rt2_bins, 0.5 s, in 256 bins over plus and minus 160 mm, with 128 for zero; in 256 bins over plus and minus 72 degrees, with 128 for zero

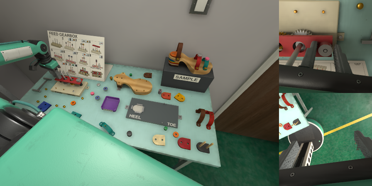R 495 -412 522, 0 0 -100, 0 -100 0, 110. L 406 785 74, 0 0 -100, -9 100 0, 33. Base. Head 27 52. Camera 121 36 660, 55 28 -79, 46 -89 0

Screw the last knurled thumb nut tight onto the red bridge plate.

0 128 128 128 128 128 128 0 128 128 128 128 128 128 226 128 128 128 128 128
